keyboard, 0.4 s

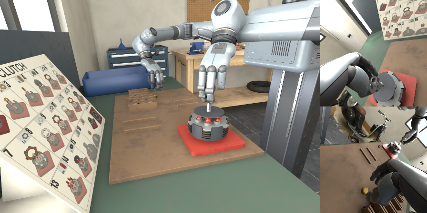R -37 243 843, -7 100 -5, 55 0 -84, 31, tips 16 23 124, 26 70 124, 6 70 125, -13 40 66. L 122 164 460, -1 100 -1, 45 1 89, 16, tips 17 -31 123, 25 -63 124, 6 -64 124, -13 -42 57. Base. Camera 310, -2 38 92, 100 6 0

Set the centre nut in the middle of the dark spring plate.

L> f1 w2 e3 x15
